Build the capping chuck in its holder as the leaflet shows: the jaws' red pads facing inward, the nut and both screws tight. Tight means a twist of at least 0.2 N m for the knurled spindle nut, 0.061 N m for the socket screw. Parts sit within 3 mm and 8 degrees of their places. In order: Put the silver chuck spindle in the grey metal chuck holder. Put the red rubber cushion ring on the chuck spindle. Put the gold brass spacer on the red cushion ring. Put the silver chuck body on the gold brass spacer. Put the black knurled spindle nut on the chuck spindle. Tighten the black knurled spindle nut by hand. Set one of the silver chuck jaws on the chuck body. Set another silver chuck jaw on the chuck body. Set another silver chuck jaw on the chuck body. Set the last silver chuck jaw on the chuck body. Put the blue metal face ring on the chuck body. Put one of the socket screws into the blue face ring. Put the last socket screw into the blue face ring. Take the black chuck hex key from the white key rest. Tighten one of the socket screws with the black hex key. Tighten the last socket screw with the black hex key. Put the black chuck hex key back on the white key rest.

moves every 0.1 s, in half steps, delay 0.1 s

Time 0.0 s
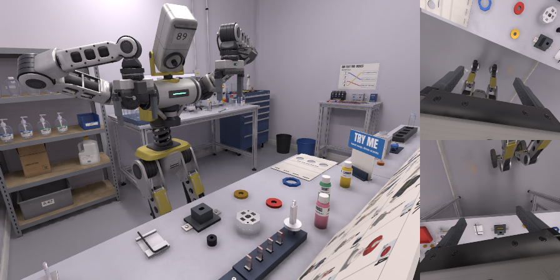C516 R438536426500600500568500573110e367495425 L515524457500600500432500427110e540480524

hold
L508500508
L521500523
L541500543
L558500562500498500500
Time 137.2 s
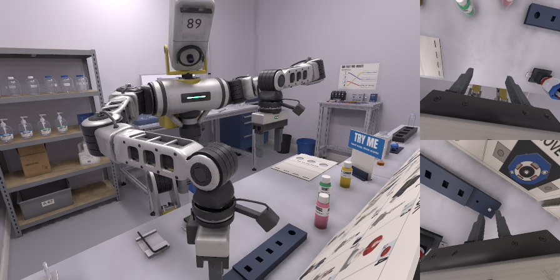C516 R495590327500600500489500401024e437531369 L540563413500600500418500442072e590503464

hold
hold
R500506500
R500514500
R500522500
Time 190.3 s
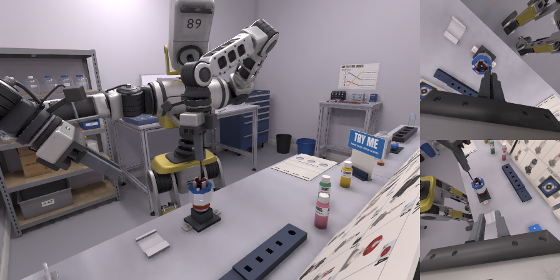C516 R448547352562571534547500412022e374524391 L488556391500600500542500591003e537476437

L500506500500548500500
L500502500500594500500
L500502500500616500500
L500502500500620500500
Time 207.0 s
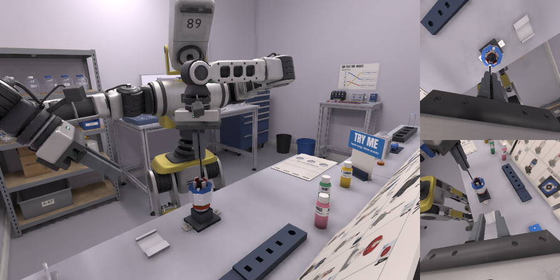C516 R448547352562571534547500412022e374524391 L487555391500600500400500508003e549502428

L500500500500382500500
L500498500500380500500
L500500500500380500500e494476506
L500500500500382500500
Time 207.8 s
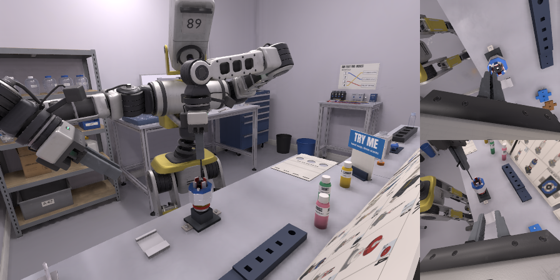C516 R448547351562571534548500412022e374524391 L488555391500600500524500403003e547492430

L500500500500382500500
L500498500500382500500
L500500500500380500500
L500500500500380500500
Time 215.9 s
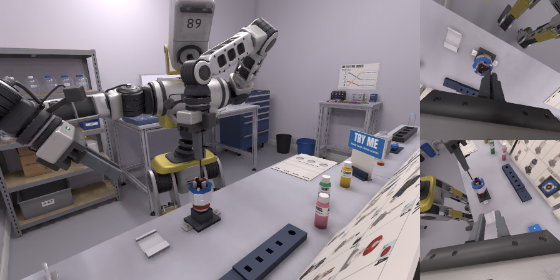C516 R448547352562571534548500412022e374524391 L487555391500600500541500591003e535474438

L500500500500390500500
L500500500500428500500
L500500500500470500500
L500498500500492500500
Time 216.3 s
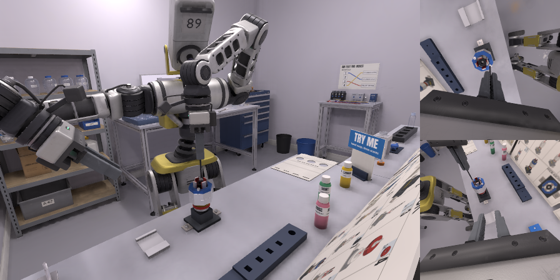C516 R448547352562571534548500412022e374524391 L487555390500600500488500599003e530470441

L500500500500498500500
L500500500
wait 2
L500504502
L502510502
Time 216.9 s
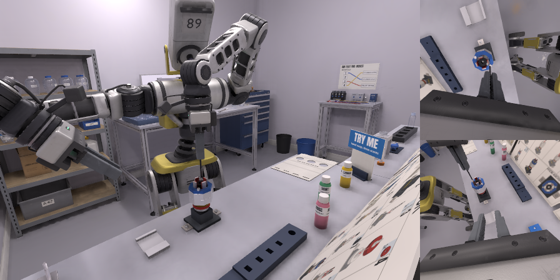C516 R448547351562571534547500412022e374524391 L487555390500600500487500599003e530470441

L502510500
L500508500
L498506500
L498506500500508500500
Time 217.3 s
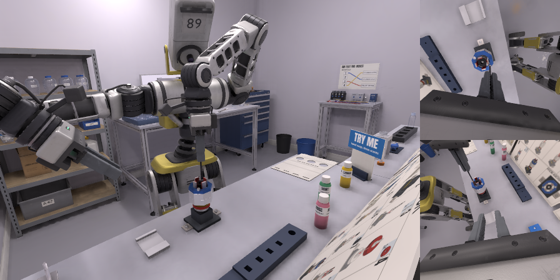C516 R448547351562571534547500412022e374524391 L488557391500600500487500599003e530471440

L500504500500550500500
L500502500500592500500
L500502500500612502500
L500502500500616500500
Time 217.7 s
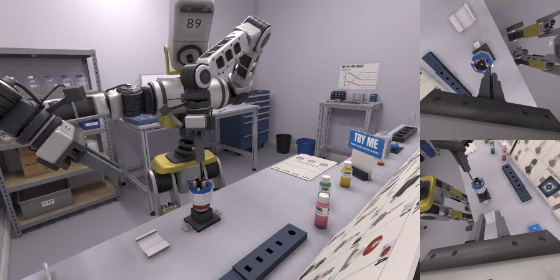C516 R448547352562571534547500412022e374524391 L488558391500600500532500595003e535475437

L500502500500616500500
L498502500500616500500
L500502500500618500500e522528487
L500502500500618500500
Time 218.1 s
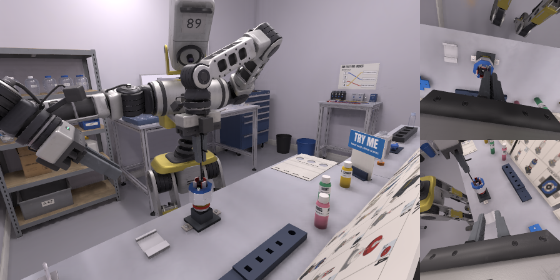C516 R448547352562571534547500412022e374524391 L487558391500600500588500547003e540480435

L500502500500616500500
L500502500500616500500
L500502500500618502500
L500502500500618500500
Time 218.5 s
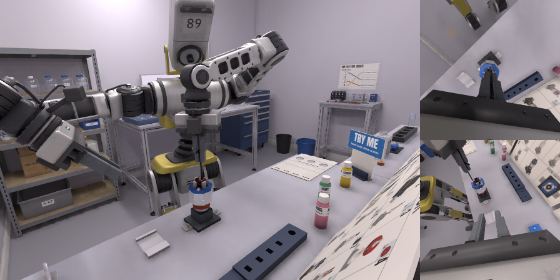C516 R448547352562571534547500412022e374524391 L487558391500600500589500454003e545488432

L500502500500616500500e510524492
L500502500500616500500
L500502498500616500500
L500502498500618500500
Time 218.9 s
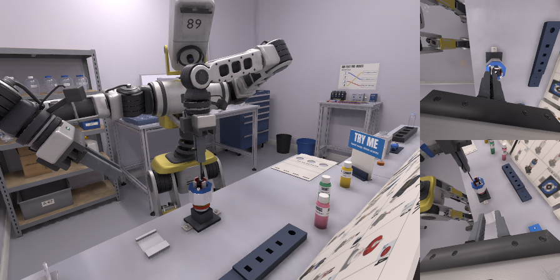C516 R448547352562571534547500412022e374524391 L487558391500600500522499403003e547493430

L500502500500618500500
L500502500500616500500e506520494
L500502500500616500500
L500502498500616500500
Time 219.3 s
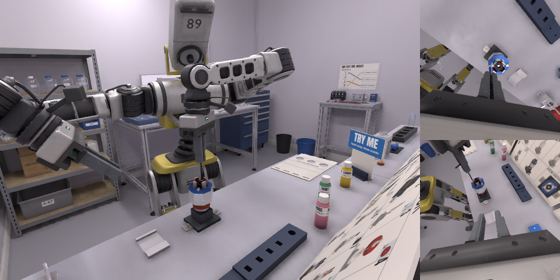C516 R448547352562571534547500412022e374524391 L487558391500600499449500414003e548497429

L500502498500616500500
L500502498500614500500
L500502500500602500500
L500502500500588500500
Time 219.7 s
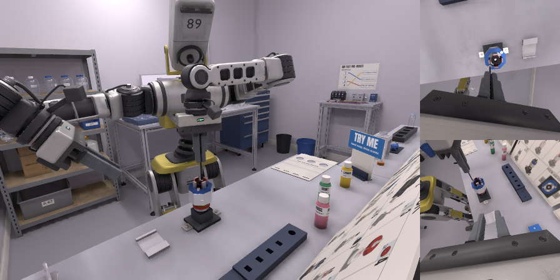C516 R448547352562571534548500412022e374524391 L487558391500600500402500482003e549501428

L500502500500572500500e500506498
L500502500500558500500
L500502500500544500500
L500502500500532502500
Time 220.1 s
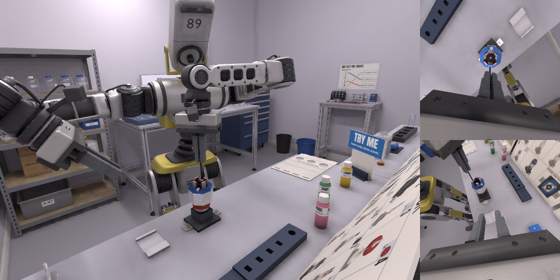C516 R448547352562571534548500412022e374524391 L488558391500600499408501540003e550503427

L500502500500520502500
L498502500500512500500
hold
hold
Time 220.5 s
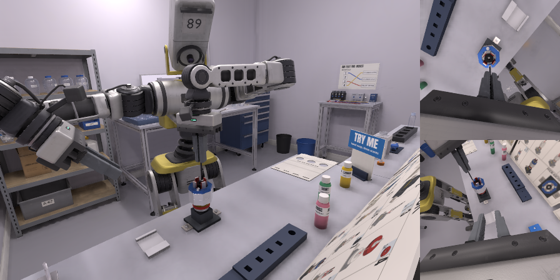C516 R448547352562571534547500412022e374524391 L488558391500600499414501551003e550504427

L498502500500492502500
L498502500500480502500
L496500500500472502500
R502500500 L496498500500470500500
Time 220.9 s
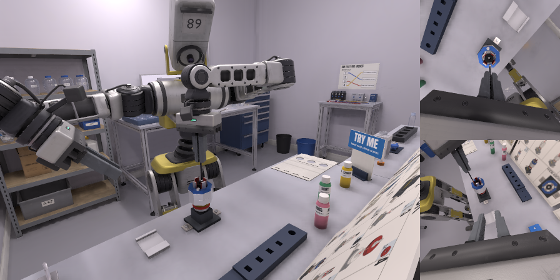C516 R448547352562571534547500412022e374524391 L487558391500600499410500543003e550504427

R508500504 L498484500500480500500
R520500513 L500468498500488504500
R545502526 L502460490493482516500
R569504536 L507462480489470528500
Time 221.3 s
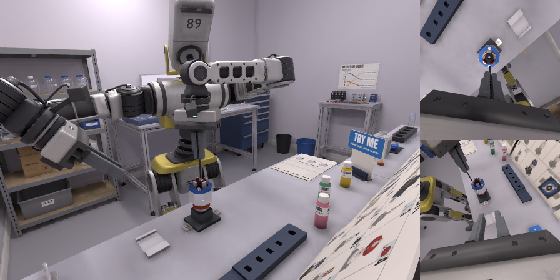C516 R450547353562571534547500412022e374524391 L487554391499600499405499531003e550502428

R583504545 L511480468487454544500
R586504547 L513500460486442558500
R588504547 L515508456490436568500
R584504547 L515508456496440570500e582570549
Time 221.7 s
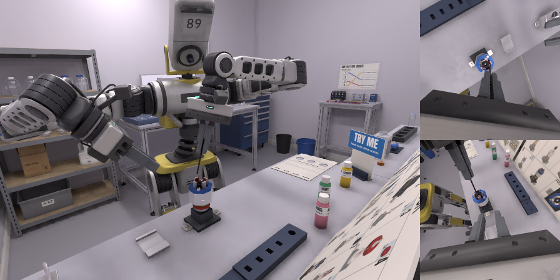C516 R469548363562571534548500412022e380526385 L489550383466593482406465495003e568510436

R571502540 L515506462500452564500
R555502530 L511504472502464550500
R531500517 L507502484503480530500
R512500506 L502500494502492512500
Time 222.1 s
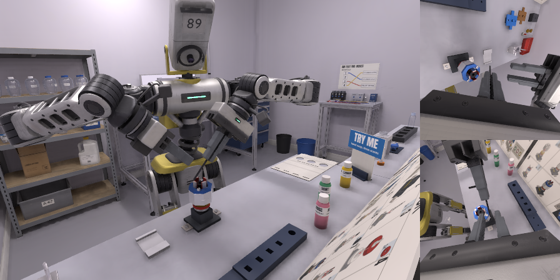C516 R483548371562571534548500412022e386528381 L492551376439572467435431468003e578522443

hold
hold
hold
R504506502
R512512506
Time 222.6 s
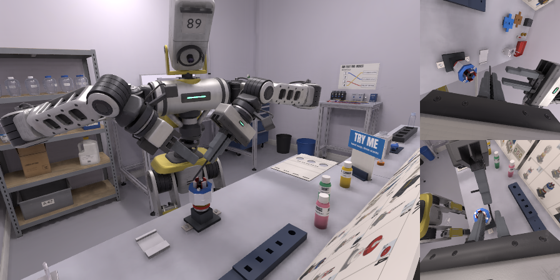C516 R484548371562571534547500412022e386528381 L492551376438571466438429466003e578523443

R520522513
R526528515
R524526513
R516518509
